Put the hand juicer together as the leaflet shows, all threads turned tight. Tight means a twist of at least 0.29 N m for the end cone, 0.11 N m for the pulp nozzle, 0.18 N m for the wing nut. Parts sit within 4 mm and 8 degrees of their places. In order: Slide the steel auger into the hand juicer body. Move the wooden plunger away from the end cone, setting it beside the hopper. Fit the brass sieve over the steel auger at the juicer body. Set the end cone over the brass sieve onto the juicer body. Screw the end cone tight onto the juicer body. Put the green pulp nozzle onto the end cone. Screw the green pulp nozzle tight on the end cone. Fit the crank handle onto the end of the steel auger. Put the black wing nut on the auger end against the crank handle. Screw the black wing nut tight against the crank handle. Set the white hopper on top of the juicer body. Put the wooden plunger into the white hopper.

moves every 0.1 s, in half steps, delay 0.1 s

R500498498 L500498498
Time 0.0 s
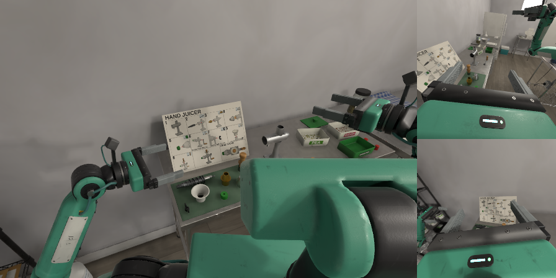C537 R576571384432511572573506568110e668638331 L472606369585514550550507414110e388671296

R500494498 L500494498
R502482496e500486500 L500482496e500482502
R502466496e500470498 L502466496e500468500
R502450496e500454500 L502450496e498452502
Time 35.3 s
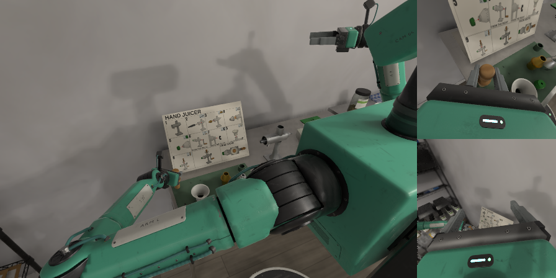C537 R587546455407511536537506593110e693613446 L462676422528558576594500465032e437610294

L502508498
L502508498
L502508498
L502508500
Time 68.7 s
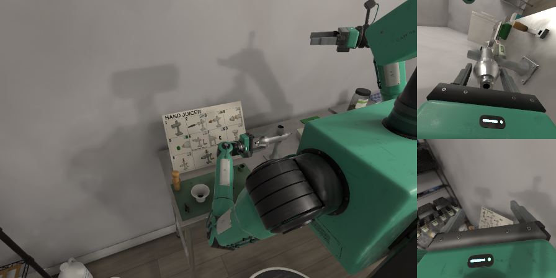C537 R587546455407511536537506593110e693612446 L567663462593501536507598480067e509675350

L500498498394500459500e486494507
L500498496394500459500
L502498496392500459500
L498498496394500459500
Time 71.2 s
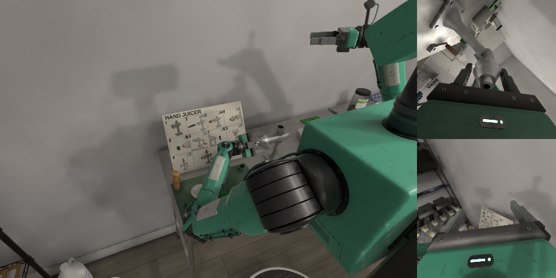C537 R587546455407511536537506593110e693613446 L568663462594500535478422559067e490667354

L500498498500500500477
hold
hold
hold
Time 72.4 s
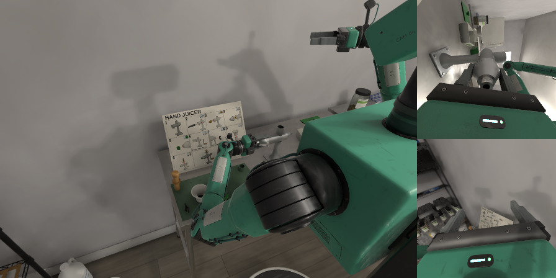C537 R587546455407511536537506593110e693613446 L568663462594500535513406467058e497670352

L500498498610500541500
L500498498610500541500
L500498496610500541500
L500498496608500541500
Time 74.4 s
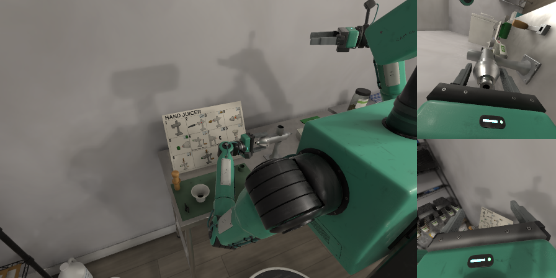C537 R587546455407511536537506593110e693612446 L568663462594500535505599487068e510675351

L498498498396500461500
L498498498392500459500e488496505
L498498496394500459500
L500498496394500459500
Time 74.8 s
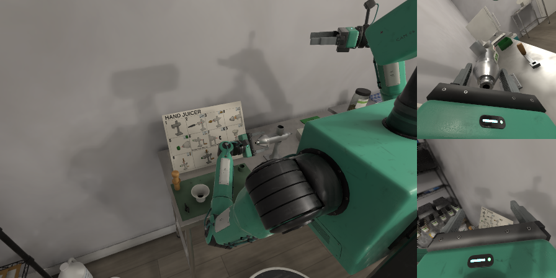C537 R587546455407511536537506593110e693613446 L568663463594501535525568432068e507674351

L500498496394500459500
L498498498392500457500
L498498498394500459500
L498496498394500459500e486492505
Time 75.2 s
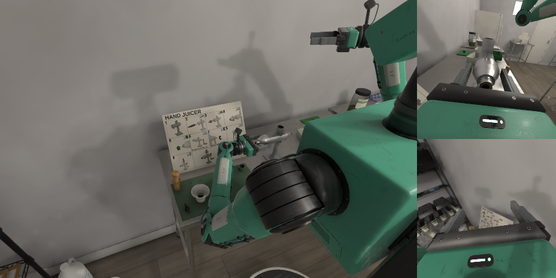C537 R587546455407511536537506593110e693613446 L568664462594500535534483408068e502673352

L500498496392500459500
L500500496392500459500
L498498498392500459500
L498498498394500459500
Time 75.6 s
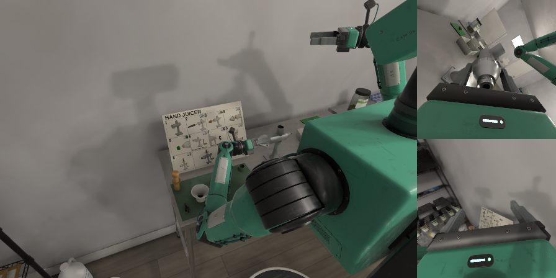C537 R587546455407511536537506593110e693612446 L568664462594500535522422441068e500671352

L498498498394500459500e480490505
L500498496400500463477
L502498496433500475500
L498498498478500491500
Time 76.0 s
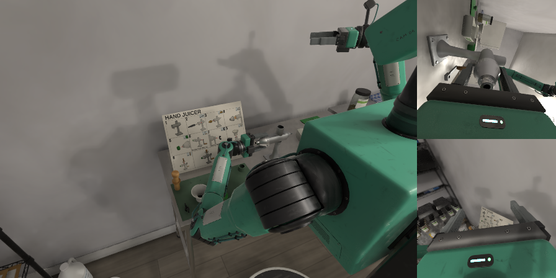C537 R587546455407511536537506593110e693612446 L568663462594500535493402518057e494669353

L500498498535500514500
L500498498582500532500
L500498498606500539500
L500498498610500541500
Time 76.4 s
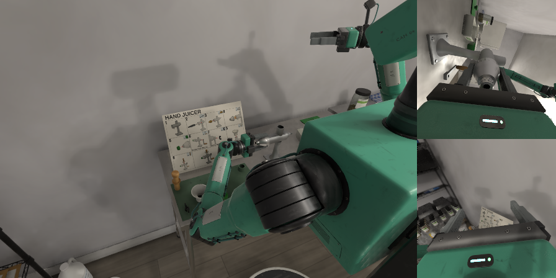C537 R587546455407511536537506593110e693612446 L568663462594500535502400496058e496670353

L500498498610500541500e532512498
L500498498608500541500
L500498498608500541500
L500498498610500541500
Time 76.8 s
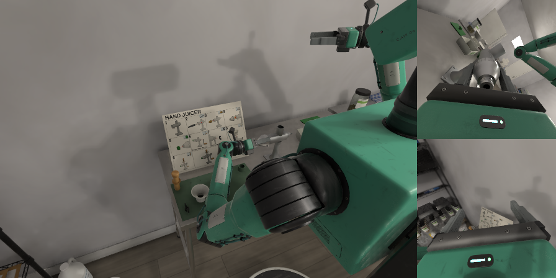C537 R587546455407511536537506593110e693612446 L568664462594500535527436428058e501672352

L500496498610500541500
L500496496610500541500
L500496496610500541500e524508501
L500496496610500541500
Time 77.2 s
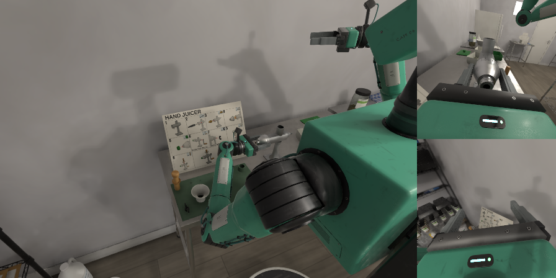C537 R587546456407511536537506593110e693612446 L568664463594500535535514407058e505673352

L500496496610500541500
L500498496610500541500
L500498496610502541500
L500498496602502539500e518502503
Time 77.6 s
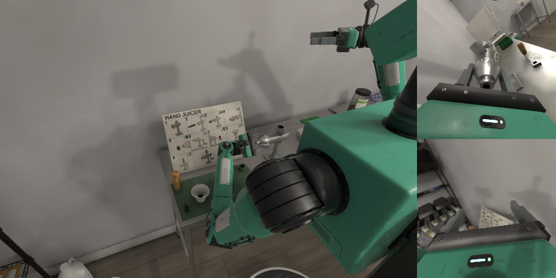C537 R587546456407511536537506593110e693612446 L568663463593500536520583448058e508675351

L500498496567500525500
L500498496527500511500
hold
hold
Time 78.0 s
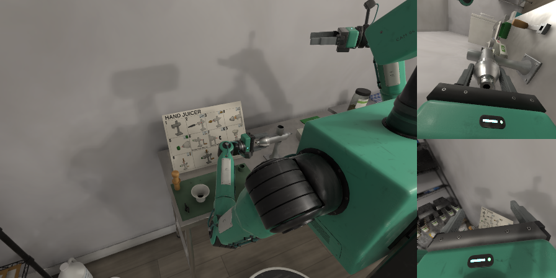C537 R587546455407511536537506593110e693612446 L569663463594500535502600493058e511675351

L500498496498500498510
L500498496488500495500
L498498496453500482500
L498498496418500470500
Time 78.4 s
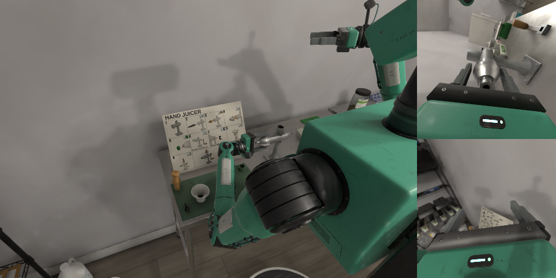C537 R587546455407511536537506593110e693612446 L569663463594500535504599490068e511675351

L498498498400500463500
L500498498396500461500e490496504
L498498498396500459500
L500498496396500459500
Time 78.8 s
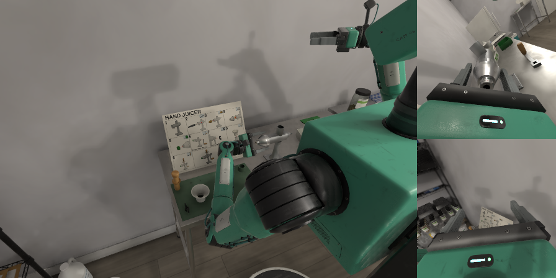C537 R587546455407511536537506593110e693613446 L569663463594500535525570433068e508674351

L498498496396500461500
L498498496396500461500
L498498498396500459500
L500498498398500459500e488494505
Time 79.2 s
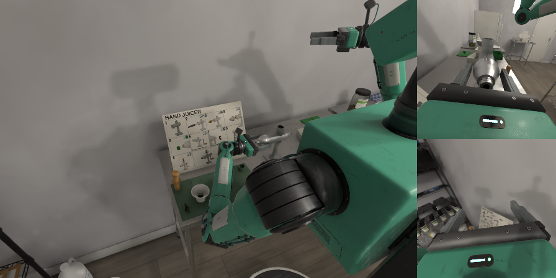C537 R587546455407511536537506593110e693612446 L569663462594500535535497406068e504673352

L500498498396500461500
L500498496396500461500
L498498496396500461500e482492505
L498498496398500461500
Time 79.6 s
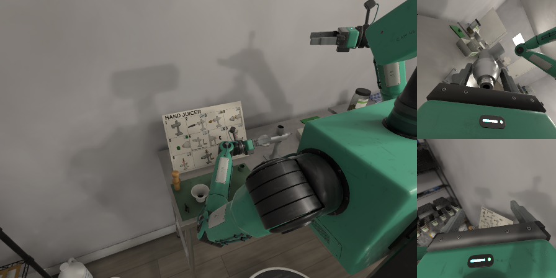C537 R587546455407511536537506593110e693612446 L569663463594500535524427436068e500672352

L500498498396500461500
L500498498396500461500
L498498498396500461500
L498498498404500463477
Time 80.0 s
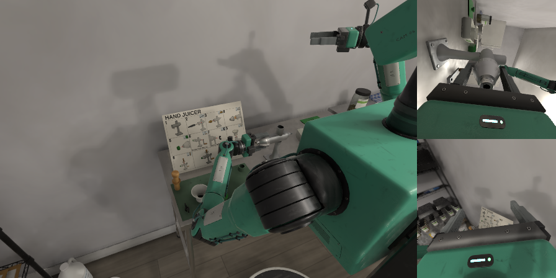C537 R587546455407511536537506593110e693613446 L569663463594500535495401514068e494669353

L498498496435500475500e490494504
L500498496471500489500
L500498496492500498500
L500498496498500500500
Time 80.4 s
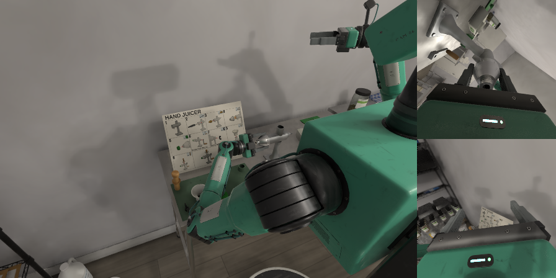C537 R587546455407511536537506593110e693613446 L569663463594500535481415550057e493668354

hold
hold
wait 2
L500498496541500516500
L500498496584500532500
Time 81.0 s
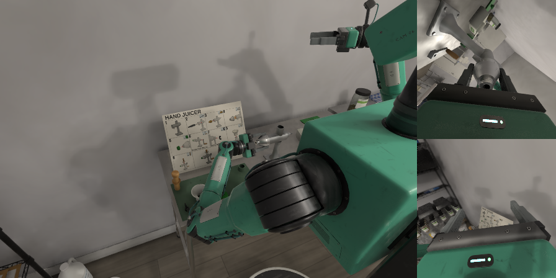C537 R587546455407511536537506593110e693612446 L569663463594500535482415549058e493668354

L500498496604500539500
L500498496606500539500
L500498496606500541500
L500498496604500539500
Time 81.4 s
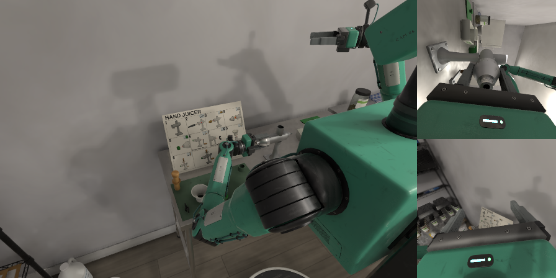C537 R587546455407511536537506593110e693612446 L569663463594500535508402479058e497670353

L500498496604500539500e528510501
L500498496604500541500
L500498496604500541500
L500498496604500539500
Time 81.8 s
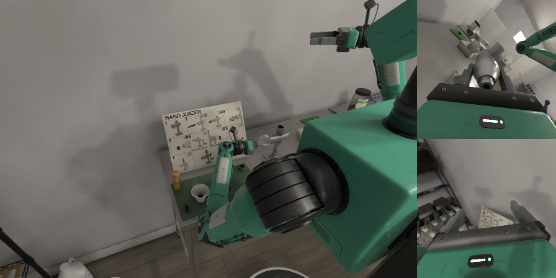C537 R587546456407511536537506593110e693612446 L569663463594500535532456416058e503673352

L500498496604500539500
L500498496600500539500e524506503
L500498496578500530500
L500498496553500519500
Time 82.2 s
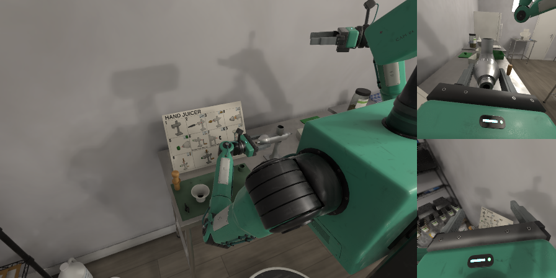C537 R587546455407511536537506593110e693612446 L569663463594500535535521408058e506674352

L500498496541500514500
L500498496537500514500
L500498496537500514500
L500498496537500514500
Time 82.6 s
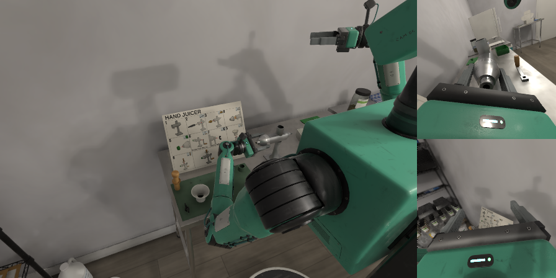C537 R587546455407511536537506593110e693612446 L569663463593500536531550419058e507674351

L500498496537502512500
L500498496535502512500
L500498496537500514500
L500498496537500514500
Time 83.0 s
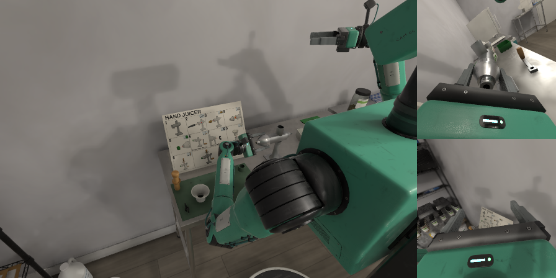C537 R587546455407511536537506593110e693612446 L569663463594500535525571434058e508674352

L500498498529500511500
L498500498518500507500
L500498498500500500500
hold
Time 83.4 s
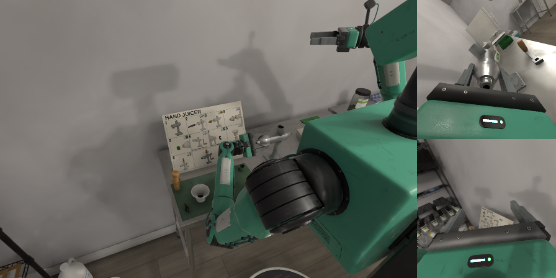C537 R587546455407511536537506593110e693612446 L569663463594500535520582446057e509674352

hold
L500498498496500498500
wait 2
L498498498508500504500
L498500498525500511500
L498500500541500516500
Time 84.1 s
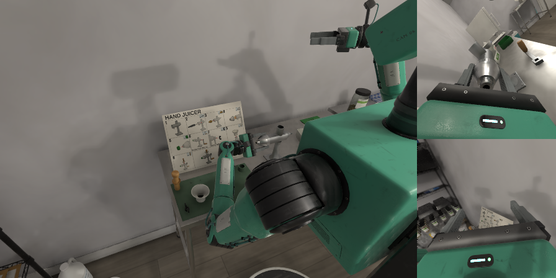C537 R587546455407511536537506593110e693612446 L569663463594500535520582446057e509674352

L498498498545500518500
L498498498533500512500
hold
hold
